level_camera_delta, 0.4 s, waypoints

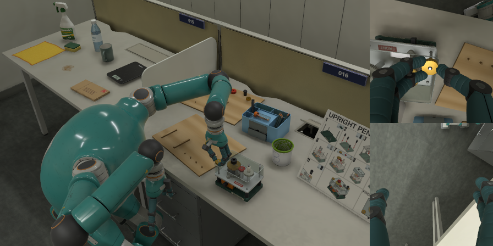R -146 970 874, 0 100 0, 28 0 96, 126, tips 0 -75 146, 12 74 147, -12 74 147. L 54 1066 1198, 4 100 2, -78 2 63, 13, tips 0 16 144, 12 -16 146, -12 -13 145. Base. Camera 1196, -4 59 81, 100 7 0

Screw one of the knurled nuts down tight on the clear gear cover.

R500500500 L500499499500514500487t500474486i500522490m500519491
